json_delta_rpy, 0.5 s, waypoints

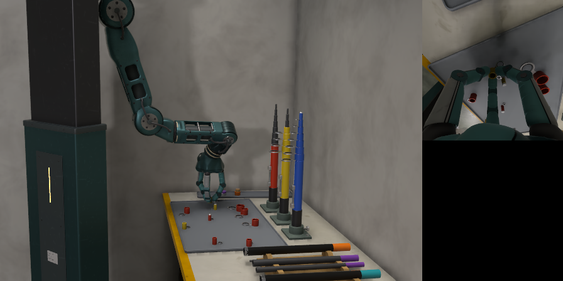R 365 -149 37, 0 0 -100, -9 -100 0, 12, tips 0 -15 152, 13 7 152, -12 7 152. Base. Camera -1062 -1232 548, 79 59 -17, 61 -80 1

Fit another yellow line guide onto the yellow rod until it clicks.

{"arm": {"position": {"x": 7.8, "y": -45.5, "z": 80.6}, "rotation": {"roll": -28.2, "pitch": -1.9, "yaw": 28.5}, "grip": 0.00, "thumb": {"thumb_x": 0.0, "thumb_y": 10.0, "thumb_z": -4.0}, "index": {"index_x": -12.0, "index_y": -7.0, "index_z": -6.0}, "middle": {"middle_x": 12.0, "middle_y": -7.0, "middle_z": -6.0}}}
